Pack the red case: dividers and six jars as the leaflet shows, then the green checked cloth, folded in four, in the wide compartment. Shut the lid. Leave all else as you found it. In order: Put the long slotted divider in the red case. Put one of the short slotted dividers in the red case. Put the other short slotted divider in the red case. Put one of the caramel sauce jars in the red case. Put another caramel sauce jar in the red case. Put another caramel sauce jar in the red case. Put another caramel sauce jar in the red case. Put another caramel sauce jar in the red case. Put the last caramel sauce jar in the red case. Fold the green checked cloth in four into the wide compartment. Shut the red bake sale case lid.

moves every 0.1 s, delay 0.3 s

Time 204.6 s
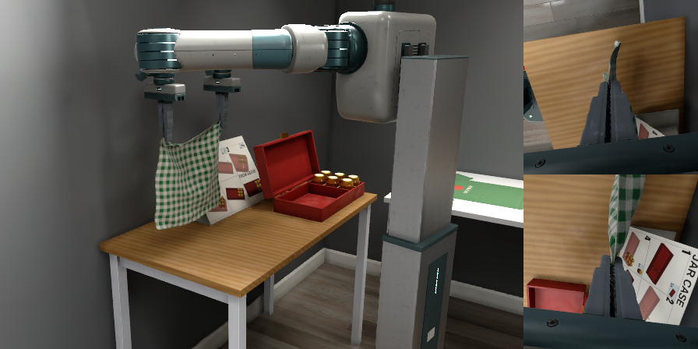C516 R465580696500600500416500554003e540511737 L426580636500600500416500554002e442509552

hold
hold
hold
hold
hold
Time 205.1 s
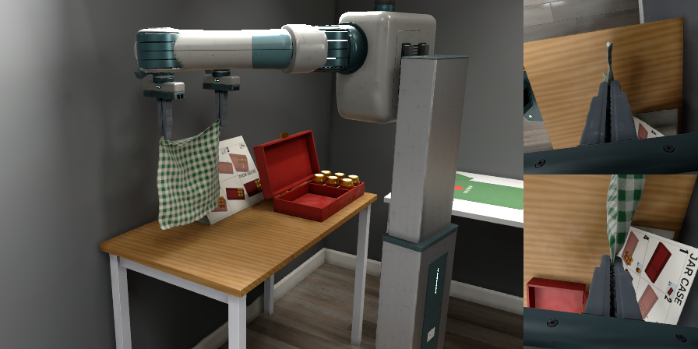C516 R465579697500600500416500554003e540510737 L426579636500600500416500554002e442509552

hold
hold
hold
hold
hold
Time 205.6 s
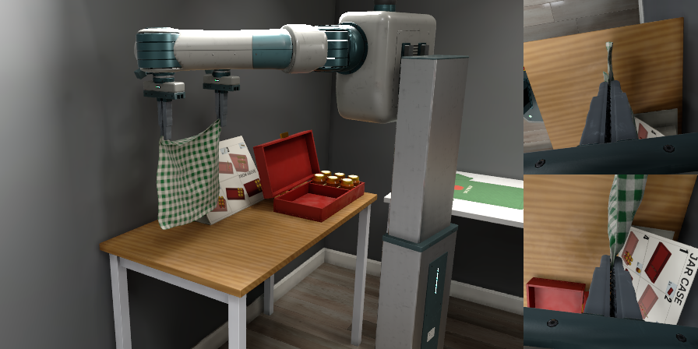C516 R465579697500600500416500554003e540510737 L426579636500600500416500554002e441509553

hold
hold
hold
hold
hold
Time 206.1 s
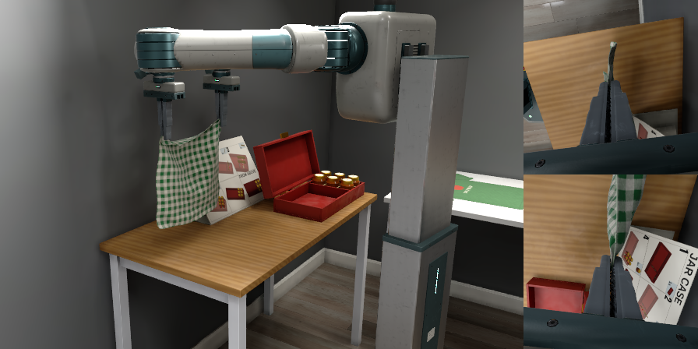C516 R465580697500600500416500554003e540510737 L426580636500600500416500554002e441509553

hold
hold
hold
hold
hold
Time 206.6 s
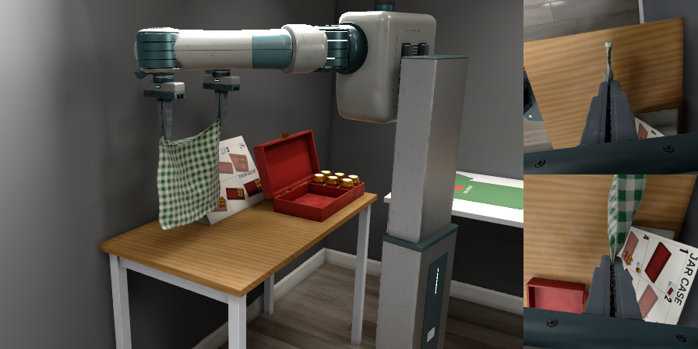C516 R465580697500600500416500554003e540510737 L426580636500600500416500554002e442509552

hold
hold
hold
hold
hold
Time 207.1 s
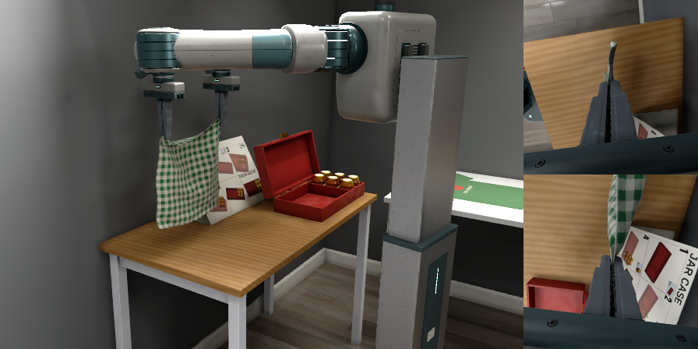C516 R465580697500600500416500554003e540510737 L426580636500600500416500554002e442509552

hold
hold
hold
hold
R498507504 L497507502
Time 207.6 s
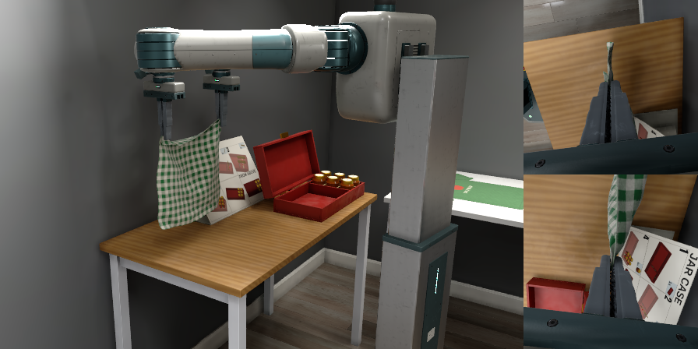C516 R465580697500600500416500554003e540510737 L426579636500600500416500554002e442509552

R494517507 L492517504e497504510
R494531508 L491531504e497507510
R498540506 L495540501e498511508
R511546496 L509545492
R525547486 L523546483
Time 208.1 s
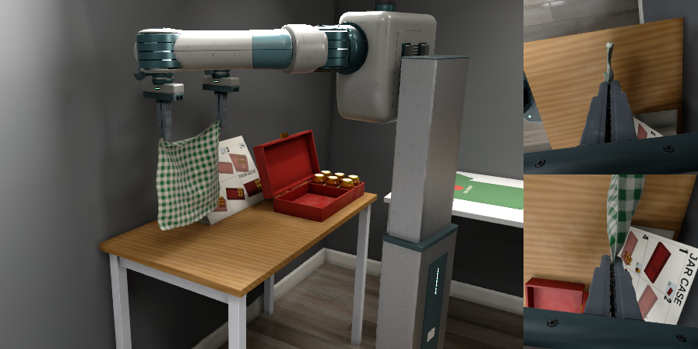C516 R464581697500600501416500555003e540511737 L425582637500600500416500554002e441510553

R536547478 L536546476
R541546475 L541546474
R542547474 L542547474
R541547474 L541547474
R541548475 L541548474
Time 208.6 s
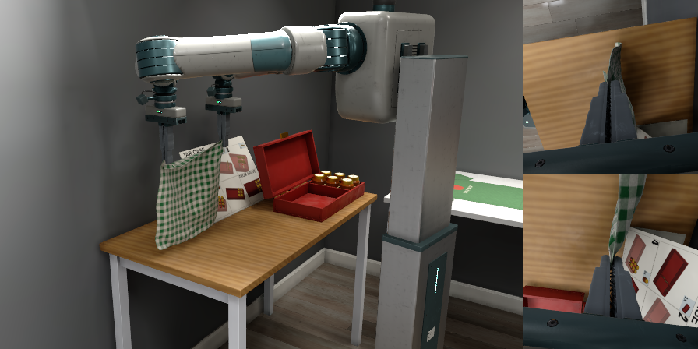C516 R467598696500600500416500554003e542522738 L427598635500600500416500554002e442515551

R541548474 L541547474
R542547474 L542547474
R542547474 L542546474
R542547474 L541546474e506516493
R541547474 L541547474e505517496
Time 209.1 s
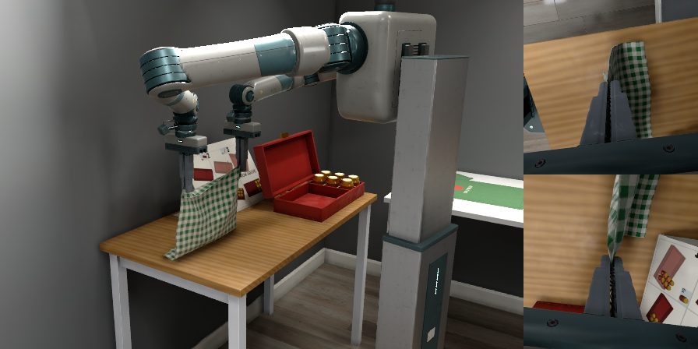C516 R485620685500600501416499555003e547535740 L445620623500600500416500554002e446522543

R540547474 L541547474e505518498
R540547474 L541547474
R541547474 L541547473
R541547474 L541546473
R540545475 L540544475
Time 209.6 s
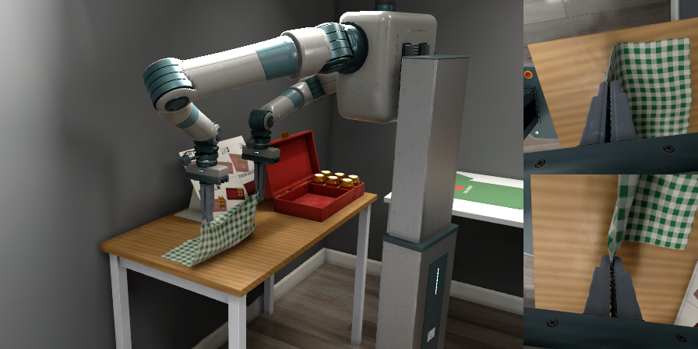C516 R502640674500600501416500555003e552549739 L462640612500600500416500554002e449529540

R537542477 L537541477
R532536480 L532536480
R526530483 L527530483
R521524486e506517491 L522523487
R518519489 L518518489e503512503
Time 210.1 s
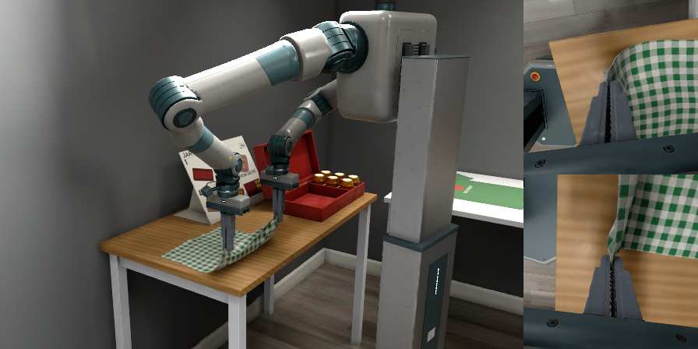C516 R518659664500600501416500554003e558564733 L478659602500600500416500554002e452540540

R512512493 L512512493
R507505497500500500533 L507506496500500500534
hold
hold
hold
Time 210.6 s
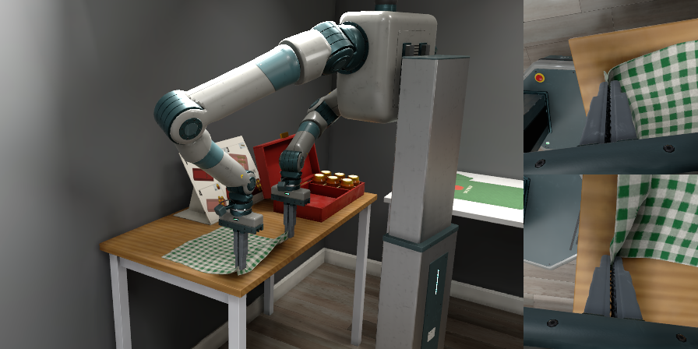C516 R526670658500600501416500554003e561571729 L486670596500600500416500554002e454547541

R501498500 L501497500
R501489500 L501488500
R501477500 L500476500
R498461502 L498461502
R493452506500500500503 L493452506500500500503
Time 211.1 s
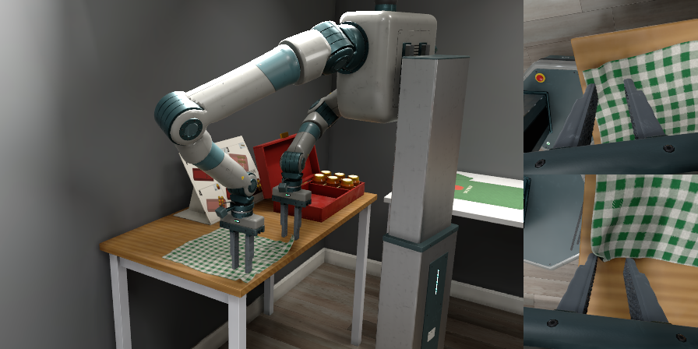C516 R527670658500600501416500554036e561572729 L487670596500600500416500554036e454547541

R480450515 L479450514
R466454524500500500503 L465454523500500500503
R453461533 L451461532e489475508
R445467538500500500503 L444467537500500500503
R444471539 L442471539
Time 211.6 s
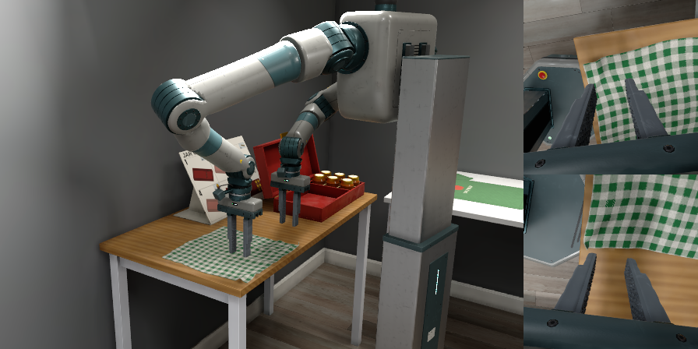C516 R524656660500600500416500554039e558564734 L484656597500600500416500554039e454538536

R447474537 L445474537
R457478530 L456478529
R468484522 L468483521
R482490513 L482490512
hold
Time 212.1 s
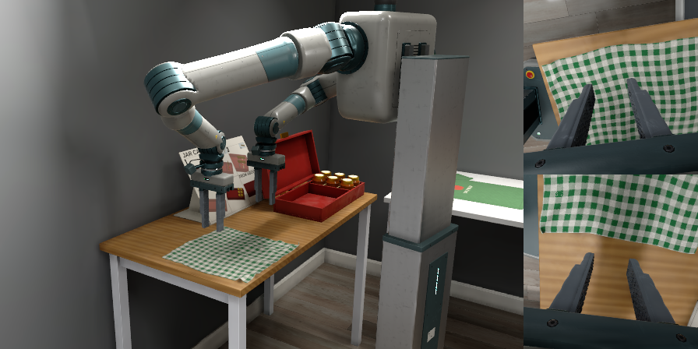C516 R503642674500600500416500555045e553550738 L462642611500600500416500554045e449530540

hold
hold
R502499500500500500500
hold
hold
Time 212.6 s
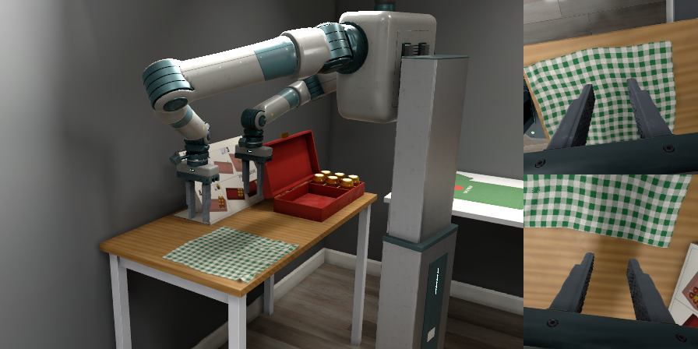C516 R494638680500600500416500555045e551546739 L453638617500600500416500554045e447529543

R502510497 L502509497499501500500
R503522493 L503521494
R505540488500501500500 L504539490e499514509
R505551486 L504551487500501500500
R506558484 L504557486
R505557485 L504556487
R504551488 L504551490
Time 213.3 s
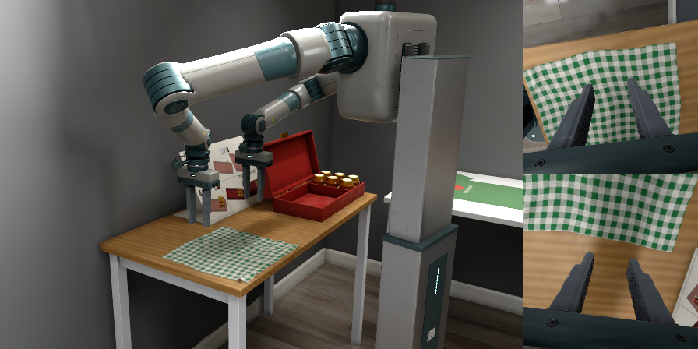C516 R494644679500600500416500555045e551550736 L453644615500600499417501555045e447531544

R503544493500501501500 L503544494
R502535497 L502535497
R502528499 L502527499
R502520499 L502520500
R501515499 L501515499
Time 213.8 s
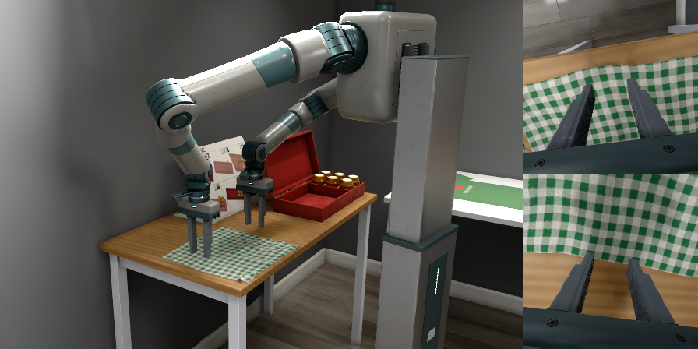C516 R496667673501600500417500556045e552564726 L454667611501600499417501556045e448541549

R501509500 L501508500
R501504500500500500489 L501503500500501501490
hold
R500502500500500500490 L501502499500500500490e498500505
R500501500500500500490 L500502498500500500490
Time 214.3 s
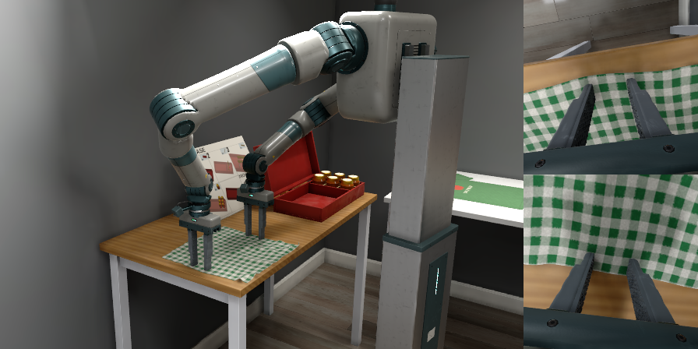C516 R496676673500600500417500556045e553569722 L454675610500600500417501556044e449547552

R500501499500500500490 L500502498500500500490
R500501499500500500490 L500502498500500500490
R500501499500500500492 L500502497500500500491
R500501498500500501493 L500502497500500500492
R500501498500500501495 L500502497499500500495
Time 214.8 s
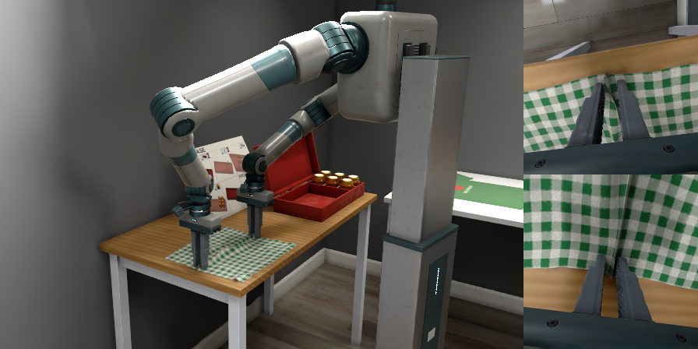C516 R496676672500600500417500556015e552569722 L454675610500600500417500556018e449546553

L500502497
L500502497
R501502499 L500502497500500500500
hold
hold
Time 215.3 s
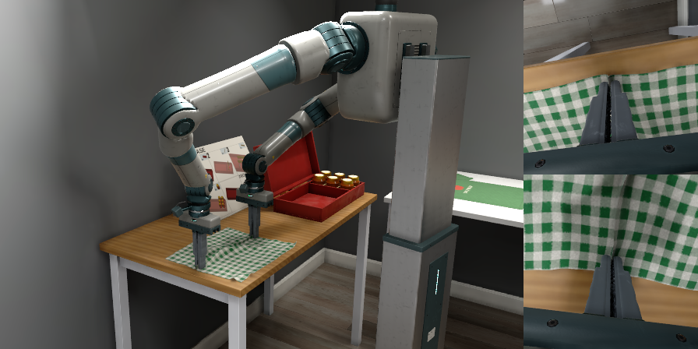C516 R495676672500600500417500556002e552569721 L454675610500600500417500556003e449546552

hold
R501492504 L500492502
R500481509 L499482507
R499469516 L499469514
R500461522 L499461520
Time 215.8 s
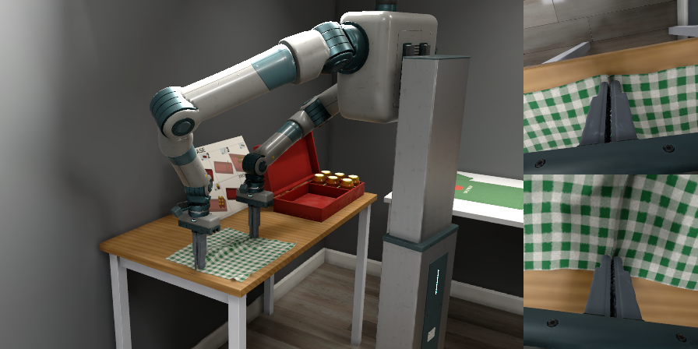C516 R495676672500600501417499556002e552569721 L454675610500600500417500556003e449546552

R500459529 L499458528
R499459537e503469531 L498459536
R496461547 L496461547
R494463556 L495464555
R494465562 L495465561e487495545
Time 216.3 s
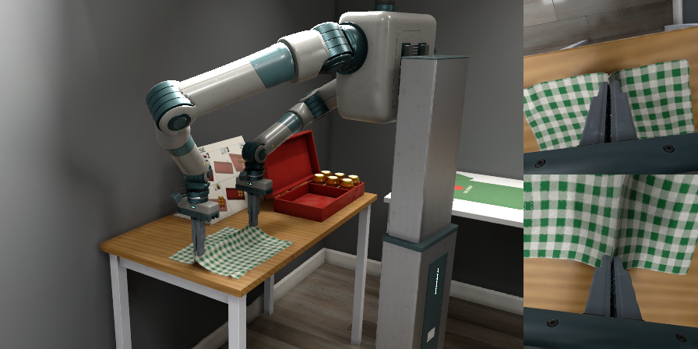C516 R494666677499600500417499556002e553562730 L453666614500600500417500556003e447541552

R495466564500499499500 L495465563
R495466564 L495465564
R494465564 L495465564500499500500
R494465565500500500500 L496465564
R494465565 L495466564
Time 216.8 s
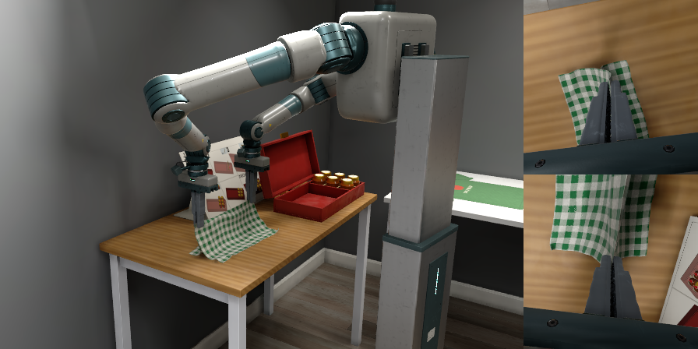C516 R492650701500600500417500556002e557549744 L450650637500600500417500556003e442538565

R495467563 L495466563
R495468559 L496468559
R496474549 L497473549e500490546
R498480537 L498480537
R499488521 L499488521
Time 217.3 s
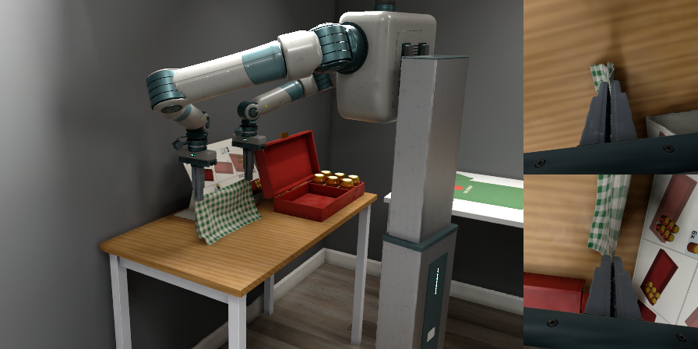C516 R489637725500600500417500555002e564538755 L447637661500600499417501555003e440536586

R500493509 L500493510
L501497502
hold
hold
hold
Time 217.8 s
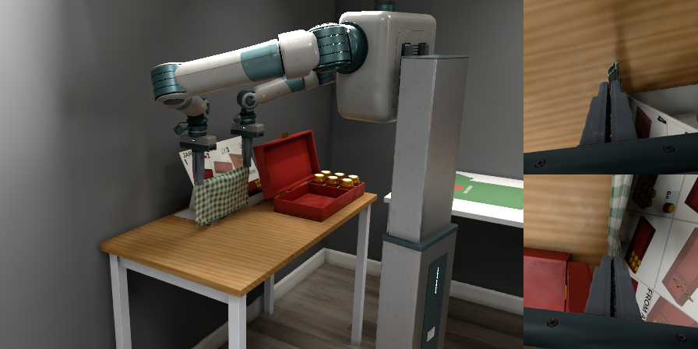C516 R487628742500600500417500555002e566533758 L446628679500600499417501555003e439533598

hold
hold
hold
hold
hold
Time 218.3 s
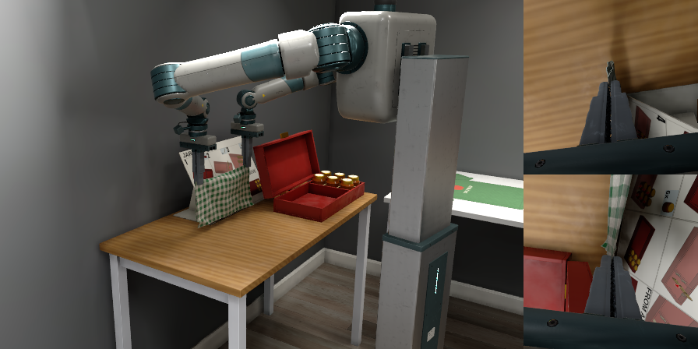C516 R487628742500600500417500555002e566533758 L446628679500600500417500555003e439533599

hold
hold
hold
hold
hold
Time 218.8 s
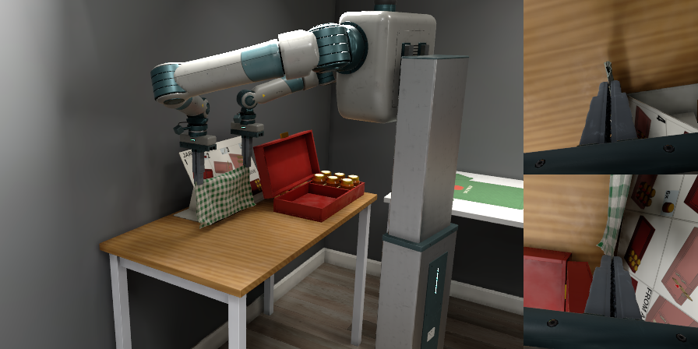C516 R487628742500600500417500555002e566533758 L446628679500600500417500555003e439533598

hold
hold
hold
hold
hold
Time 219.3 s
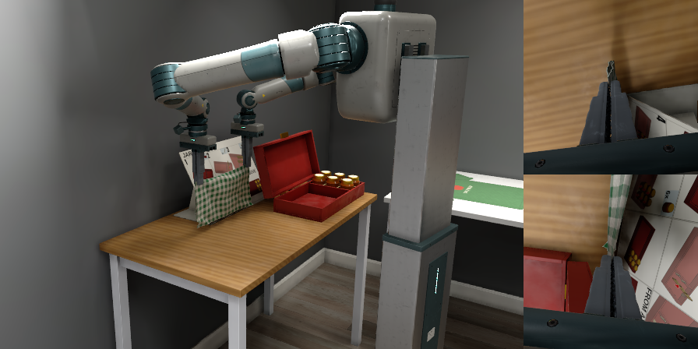C516 R487628742500600500417500555002e566533758 L446628679500600500417500555003e439533598

hold
hold
hold
hold
hold
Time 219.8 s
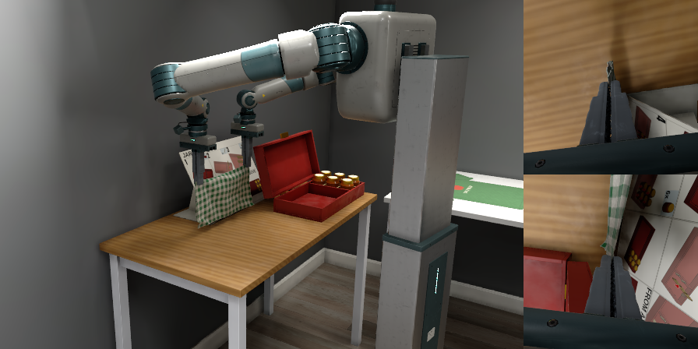C516 R487628742500600500417500555002e566533758 L446628679500600500417500555003e439533598

hold
hold
hold
hold
hold
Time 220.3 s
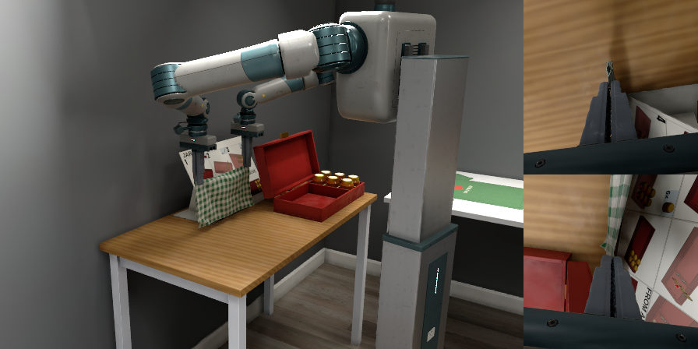C516 R487628742500600500417500555002e566533758 L446628679500600500417500555003e439533598

hold
hold
hold
R506507497 L505507497
R510516494 L510516494
R518528489 L518527488
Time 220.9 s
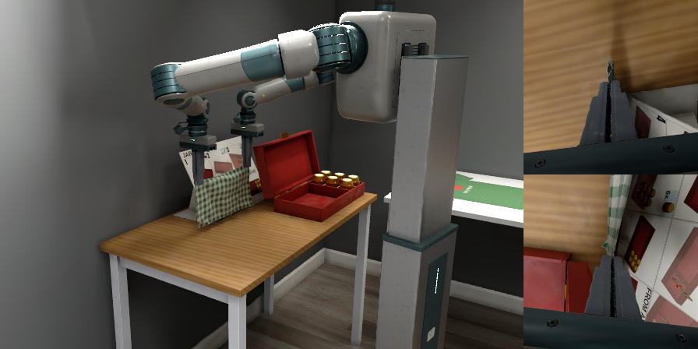C516 R487628742500600500417500555002e566533758 L446628679500600500417500555003e439533598

R524534485 L525534484
R531540481 L530539480
R535541478 L535542478
R537542476 L536542477
R537542476 L538542476
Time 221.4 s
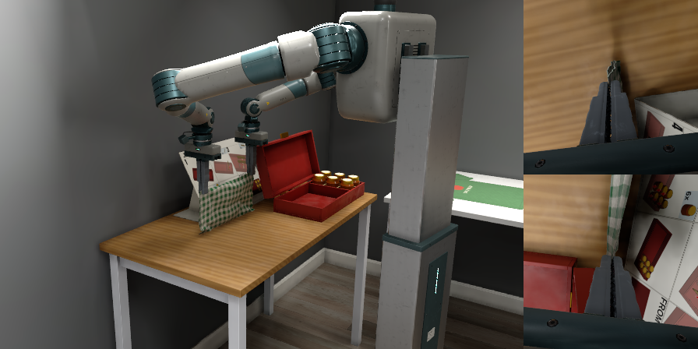C516 R492638738500600500417500555002e568537758 L451637675500600499417500555003e440537597

R538543476 L537542476
R537542476 L537541476
R537541477 L536541476
R535539477 L536539477e512526497
R533534478 L533534479e511522498
